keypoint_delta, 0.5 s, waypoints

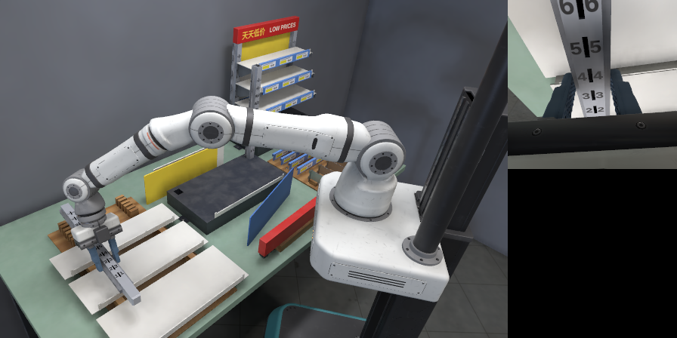R -324 834 727, 24 93 -26, 74 0 67, 38. Base. Camera 937, 5 57 82, 100 -8 0

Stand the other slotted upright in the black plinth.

R500500499507500507492500494 B417503472
